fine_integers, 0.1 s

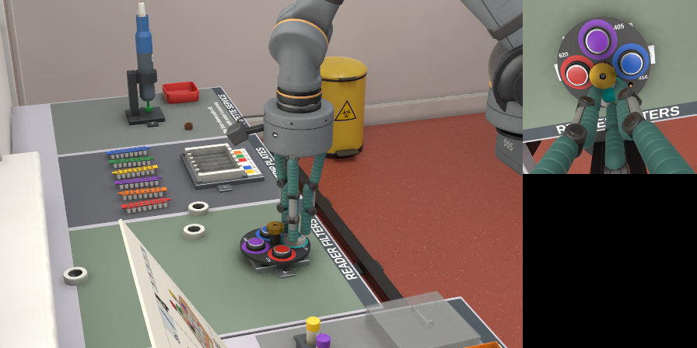R 478 -72 44, 1 0 -100, 52 -85 1, 18. Camera 824 927 643, -25 -86 -43, -96 28 0
47771,-7169,4424,30210,8464,171,1831

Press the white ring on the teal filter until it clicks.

47760,-7194,2985,30249,8457,38,1829
